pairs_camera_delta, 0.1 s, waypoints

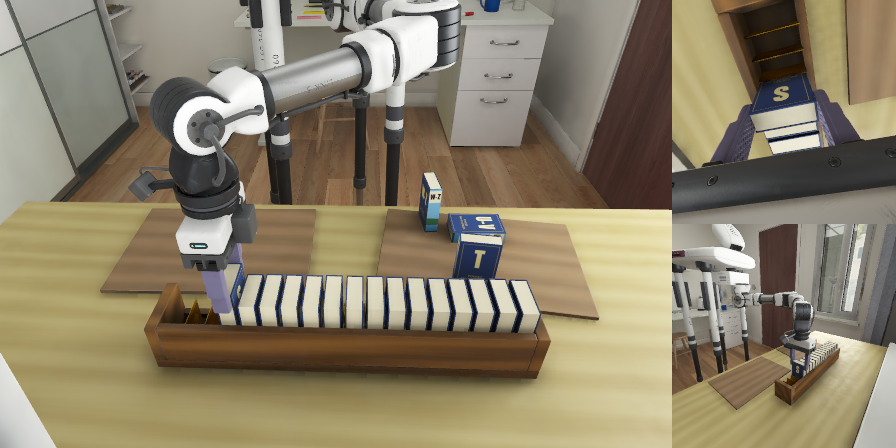R -136 76 580, 2 81 59, 6 -59 81, 60. Base. Camera 1259, -2 -81 -59

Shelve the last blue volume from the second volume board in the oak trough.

position x=+0 y=+9 z=+7 rotation rx=+0.3 ry=-0.8 rz=+0.1 grip=-7 | base forward=+0 left=+0 turn_left=+0.0
